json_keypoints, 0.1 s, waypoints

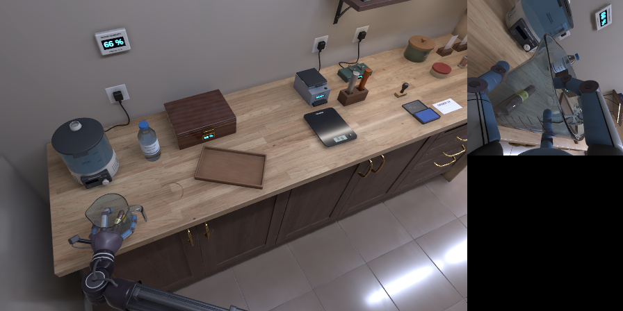R 844 658 1032, 95 -24 -21, -11 -87 48, 90, tips 0 -70 146, 16 9 141, -58 40 146. Camera 260 486 1934, 57 -26 -78, -40 -92 1
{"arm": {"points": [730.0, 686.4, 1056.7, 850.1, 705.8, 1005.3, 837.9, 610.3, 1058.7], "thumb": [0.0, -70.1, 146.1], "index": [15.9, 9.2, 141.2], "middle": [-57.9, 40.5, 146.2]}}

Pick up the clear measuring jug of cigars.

{"arm": {"points": [732.5, 618.9, 1080.4, 855.5, 628.4, 1042.1, 839.2, 546.6, 1089.5], "thumb": [0.0, -49.4, 148.0], "index": [15.5, 9.2, 141.0], "middle": [-38.0, 13.2, 147.1]}}
